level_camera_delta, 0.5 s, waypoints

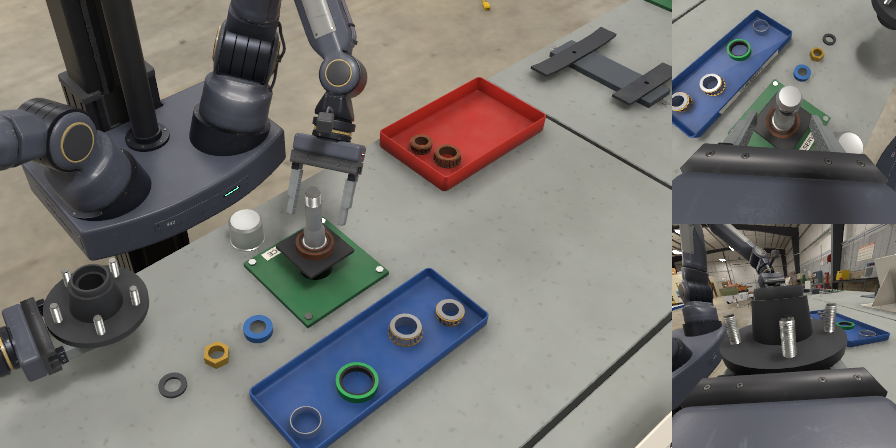R -357 882 707, 86 1 51, 51 1 -86, 77. L -38 866 900, -20 77 -61, -95 -1 30, 76. Base. Camera 994, -1 70 71, 100 1 0

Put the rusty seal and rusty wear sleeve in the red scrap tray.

R500495501501500498490 L496548486500500500500 B500500500
